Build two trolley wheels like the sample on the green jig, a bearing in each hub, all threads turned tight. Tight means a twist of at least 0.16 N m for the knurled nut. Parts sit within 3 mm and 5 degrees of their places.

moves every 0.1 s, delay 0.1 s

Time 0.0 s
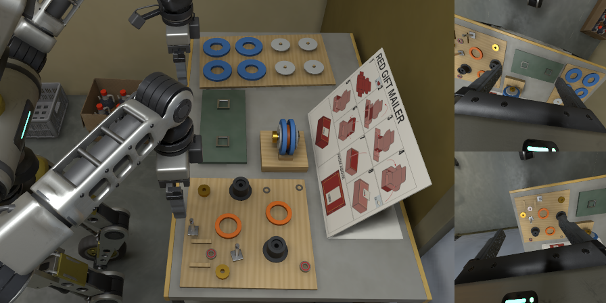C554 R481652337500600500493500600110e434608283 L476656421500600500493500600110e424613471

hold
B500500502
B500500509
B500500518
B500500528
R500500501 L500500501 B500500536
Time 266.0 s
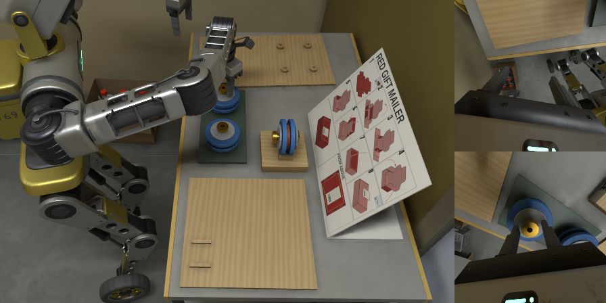C554 R499711457500600500576500435045e485643388 L465698520500600500465500406083e398647547

R500500500500445500500
R500500500501445500500e501502499
R500500500500444500500
R500500500500444500500
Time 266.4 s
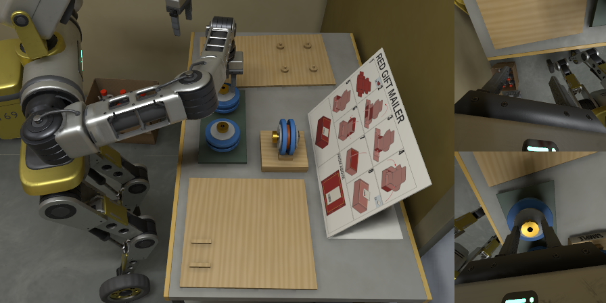C554 R499711457500600500599500511045e485644387 L465698520500600500465500406083e398647547

R500500500500444500500
R500500500500444500500
R500500500500444500500
R500500500500445500500
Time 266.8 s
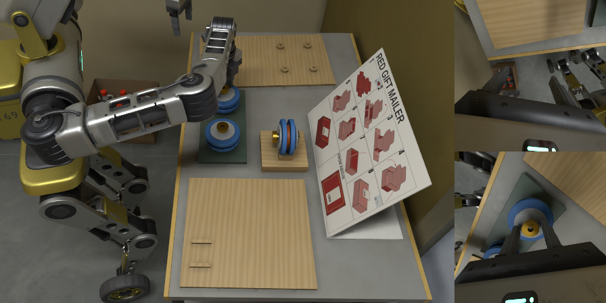C554 R499710457500600500559500581045e486646387 L465698520500600500465500406083e398647547

R500500500500445500500
R500500500500444500500
R500500500500444500500
R500500500500445500500
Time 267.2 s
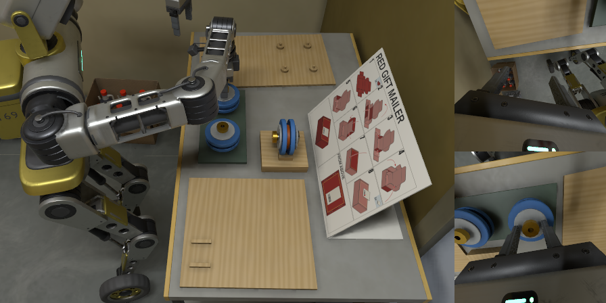C554 R499710457500600500481500598045e486648387 L465698520500600500465500406083e398647547

R500500500500445500500
R500500500500448500500
R500500500500467500500e500499501
R500500500500487500500
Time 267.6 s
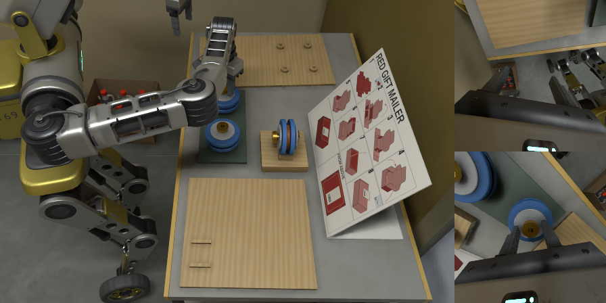C554 R499710457500600500416500555045e486649386 L465698520500600500465500406083e398647547

hold
R500501500500500500484
hold
hold
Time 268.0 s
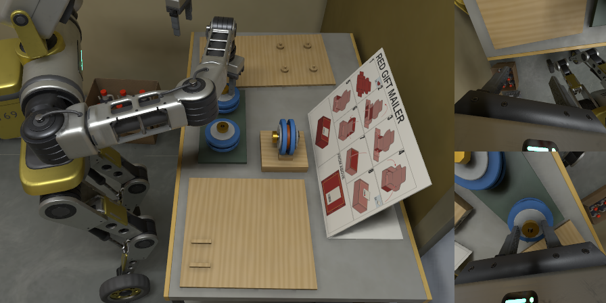C554 R499710457500600500410500545040e486649387 L465698520500600500465500406083e398646547

hold
R500500500500504500500
R500500500500523500494
R500500500500544500500
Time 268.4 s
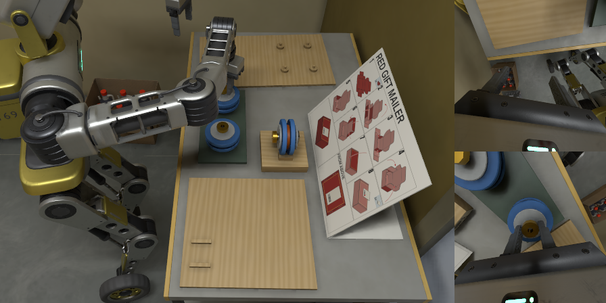C554 R499710457500600500411500546033e486649387 L465698520500600500465500406083e398646547

R500500500500554500500
R500500500500555500500
R500500500500556500500
R501500500500556500500e499494501
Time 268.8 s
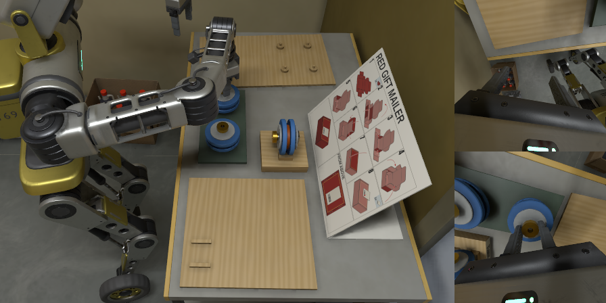C554 R499711457500600500464500593033e486648387 L465698520500600500465500406083e398646547

R501500499500556500500
R500500499500556500500
R500500499500556500500
R500500499499555500500
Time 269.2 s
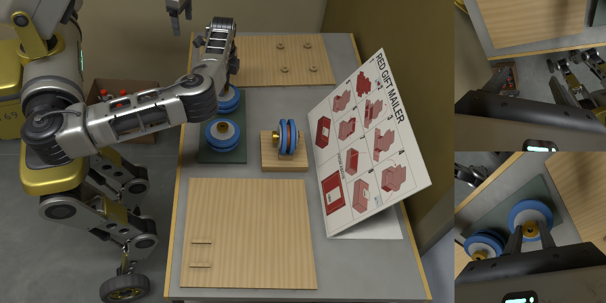C554 R499711457500600501544499590033e486646387 L465698520500600500465500406083e398647547

R500500499499555500500
R500500499499556500500
R500500499500556501500
R500500499500556501500
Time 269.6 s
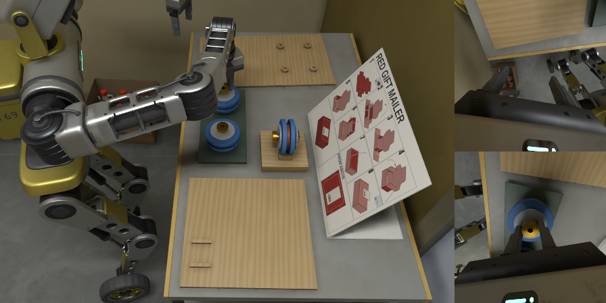C554 R499711458500600500596500529033e485645387 L465698520500600500465500406083e398647547

R500500499499556500500e498492501
R500500500499556500500
R500500499499556500500
R500500499500555500500
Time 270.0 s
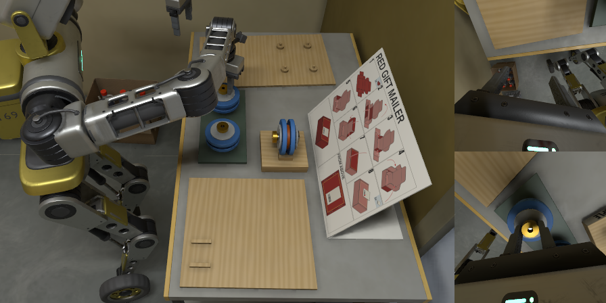C554 R499711457500600501586500450033e485643387 L465698520500600500465500406083e398647547

R500500499500555500500
R500500500499556500500
R500500500499556500500
R500500500500556500500
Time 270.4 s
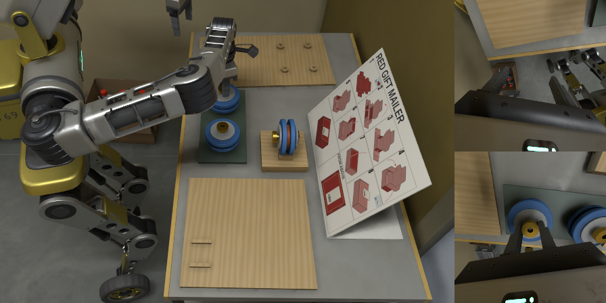C554 R499711457500600500522500402033e484641388 L465698520500600500465500406083e398647547

R500500499500556500500
R500500500500556500500e497490503
R500500500500555500500
R500500500500555500500
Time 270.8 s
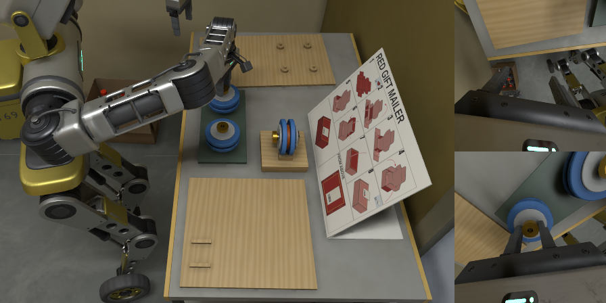C554 R499711457500600500443500418033e484638389 L465698520500600500465500406083e398647547

R500500500500556500500
R500500500500552500500
R500500500500533500500
hold
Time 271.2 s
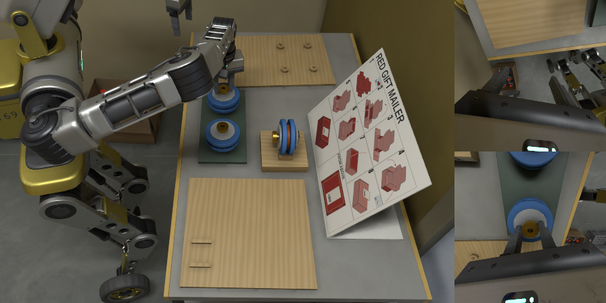C554 R499711457500600500401500483033e482635390 L465698520500600500465500406083e398647547

R500500500500502500500
hold
R500500500500500500512
hold
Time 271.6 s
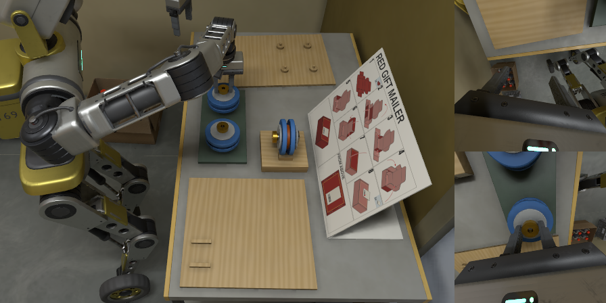C554 R499711457500600500400500494033e482634390 L465698520500600500465500406083e398647547

hold
hold
R500500500500496500500
R500500500500477500500
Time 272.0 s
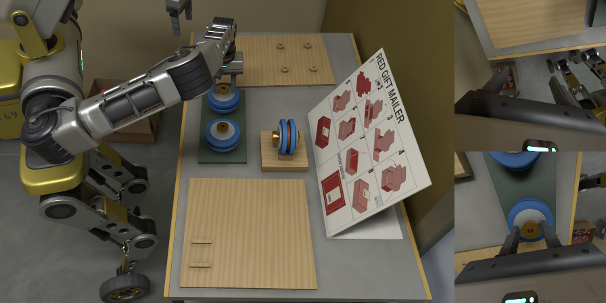C554 R499711457500600500400500493045e482634390 L465698520500600500465500406083e398647547

R500500500500457500500
R500500500500447499500
R500500500500445500500
R500501500500444500500
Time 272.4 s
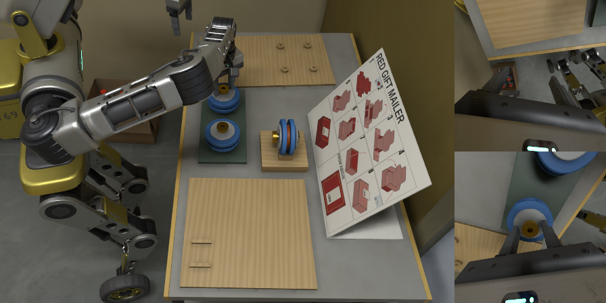C554 R499711457500600500423500436045e483637389 L465698520500600500465500406083e398647547

R501500500500444500500
R500500500500444500500
R500500500500445499500
R500500500500445500500
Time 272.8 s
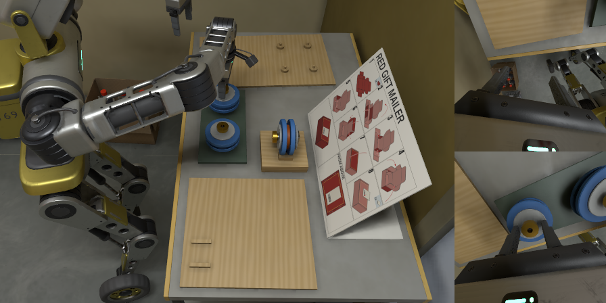C554 R499711457500600500495500400045e484640389 L465698520500600500465500406083e398647547

R500500499500444500500
R500500500500444500500
R500500500500444500500
R500500500500444500500
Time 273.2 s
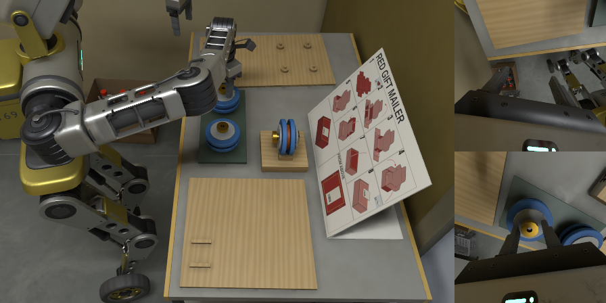C554 R499711457500600500569500428045e485643388 L465698520500600500465500406083e398647547

R500500500500445500500
R500500500500445500500e500501499
R500500500500444500500
R500500500500444500500
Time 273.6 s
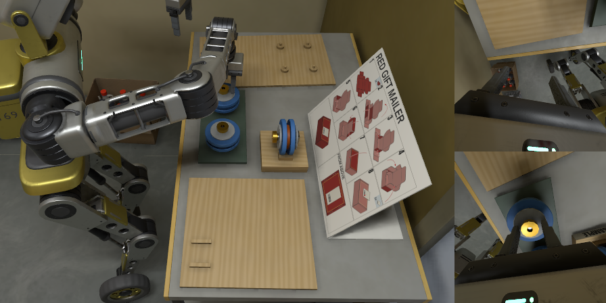C554 R499711457500600500600500502045e485644387 L465698520500600500465500406083e398647547

R500500500500444500500
R500500500500444500500
R500500500500444500500
R500500500500445500500
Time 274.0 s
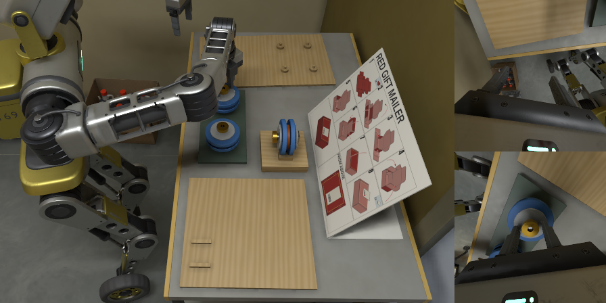C554 R499711457500600500566500575045e486646387 L465698520500600500465500406083e398647547

R500500500500445500500
R500500500500444500500
R500500500500444500500
R500500500500444500500
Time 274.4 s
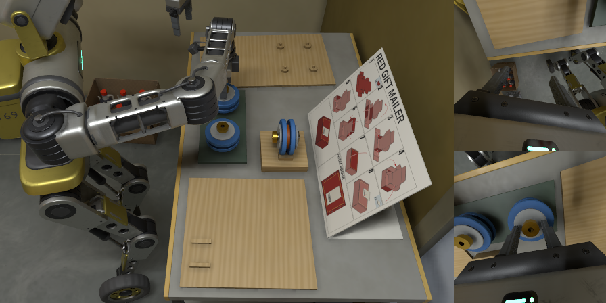C554 R499711457500600500490500600045e486648387 L465698520500600500465500406083e398647547

R500500500500445500500
R500500500500445500500
R500501500500448500500
R500501500500467500500
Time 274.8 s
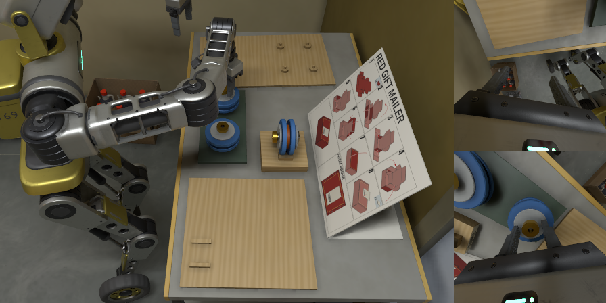C554 R499711457500600500421500561045e486649386 L465698520500600500465500406083e398647547

R500500500500488500500
hold
R500499500500500500482
hold
R500500500
hold
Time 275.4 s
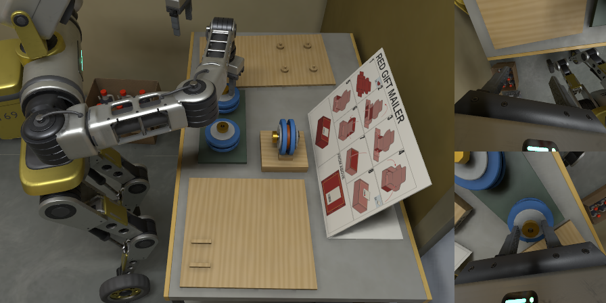C554 R499711457500600500411500545045e486650386 L465698520500600500465500406083e398647547

hold
hold
hold
hold
R500500500500503500500
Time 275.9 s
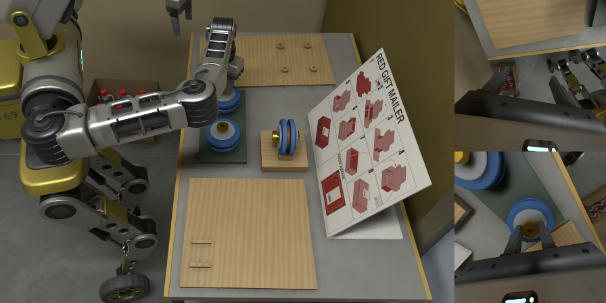C554 R499711457500600501411500545033e486650386 L465698520500600500465500406083e398647547

R500500500500521500492e500496501
R500500500500541500500
R500500500500551500500
R500500500500553500500
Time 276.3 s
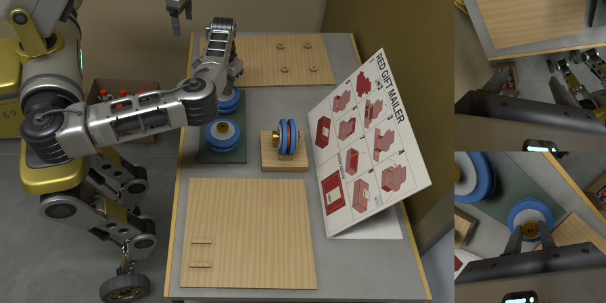C554 R499711457500600500428500569033e486649386 L465698520500600500465500406083e398646547

R500500500500553500500
R500500500500552500500
R501500500500552500500
R501500500500553500500e499495502
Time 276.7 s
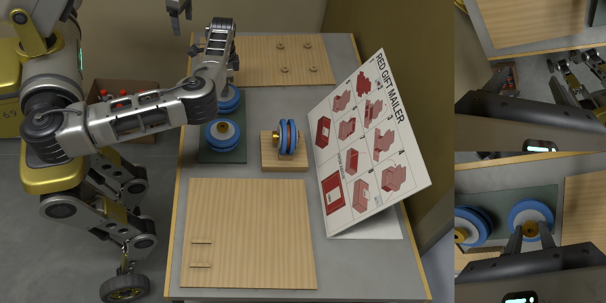C554 R499711457500600500497500600033e486648387 L465698520500600500465500406083e398646547

R501500499500553500500
R500500499500553500500
R500500499500552500500
R500500499500552500500
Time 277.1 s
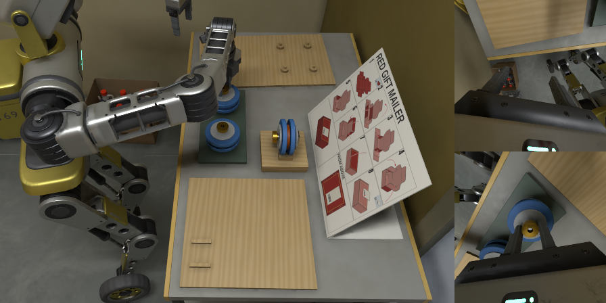C554 R499711457500600500568500573033e486646387 L465698520500600500465500406083e398647547

R500500499500553500500
R500500499499553500500
R500500499499552500500e498492503
R500500499499552500500
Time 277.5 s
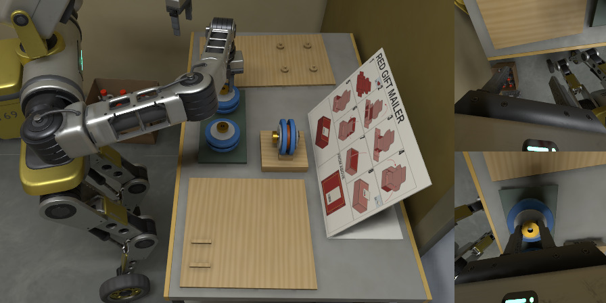C554 R499711457500600501600500505033e486645387 L465698520500600500465500406083e398647547

R500500499499553500500
R500500499499553500500
R500500499499553500500
R500500499499552500500
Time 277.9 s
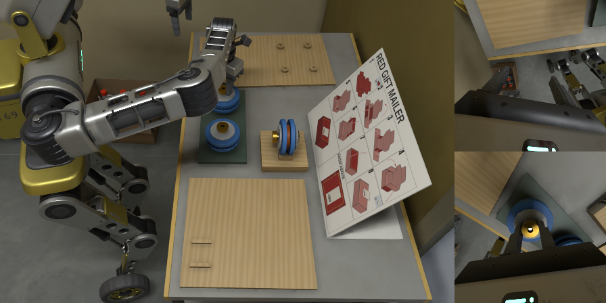C554 R499711457500600501575500433033e485643388 L465698520500600500465500406083e398647547

R500500499499552500500
R500500499500553500500
R500500499500553500500
R500500500499553500500
